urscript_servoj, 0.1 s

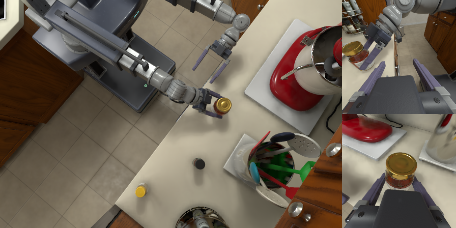R joints -4 43 43 27 -41 -33, 710 -49 964, 73 35 -58, 43 -90 0, 69. L joints 6 59 66 63 -97 -94, 568 15 994, -2 -89 -46, -100 3 -1, 80. Torso joints 614. Camera 650 -319 1887, -10 13 -99, 80 60 0
servoj([-0.0772, 0.043, 0.043, 0.4691, -0.7115, -0.5841]) # right
rq_move(35) # right
servoj([0.1086, 0.059, 0.066, 1.0946, -1.6893, -1.6383]) # left
rq_move(0) # left
set_torso([0.614])

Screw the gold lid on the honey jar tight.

servoj([-0.0762, 0.041, 0.041, 0.4855, -0.6952, -0.5986]) # right
rq_move(67) # right
servoj([0.1126, 0.060, 0.067, 1.1102, -1.6942, -1.6383]) # left
set_torso([0.592])
